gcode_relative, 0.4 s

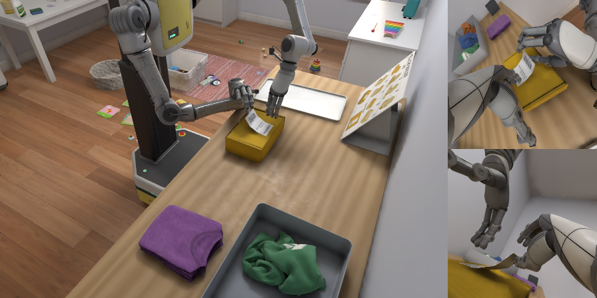R 554 -150 905, 59 -74 -32, 12 -31 94, 32, tips 14 26 134, 26 74 135, 7 74 135, -11 44 71. L 629 -44 900, -1 28 -96, 1 96 28, 104, tips 8 20 128, 25 -119 130, 6 -122 129, -11 -124 125. Base. Camera 963 -1082 1633, -36 64 -68, 87 49 0

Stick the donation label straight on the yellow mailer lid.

T1 G91 G1 X-0.1 Y-0.4 Z0.0
T2 G91 G1 X0.3 Y-32.9 Z-22.1
T2 M100 (thumb) 1.0 -3.4 1.2
T2 M100 (index) -0.1 -0.7 0.2
T2 M100 (middle) -0.1 0.2 1.0
